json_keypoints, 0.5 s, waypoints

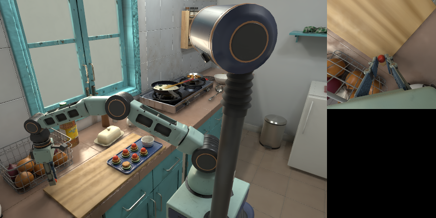R 620 302 66, 0 0 -100, -80 60 0, 26. Base. Camera -209 618 750, 52 -74 -42, -82 -58 0
{"arm": {"points": [620.2, 302.6, 185.9, 638.8, 288.5, 66.0, 602.1, 315.9, 65.8]}, "base": [0.0, 0.0, 0.000]}

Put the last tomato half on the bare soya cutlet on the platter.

{"arm": {"points": [562.8, 224.7, 210.0, 581.1, 210.6, 90.1, 544.6, 237.9, 89.9]}, "base": [0.0, -0.1, 0.000]}
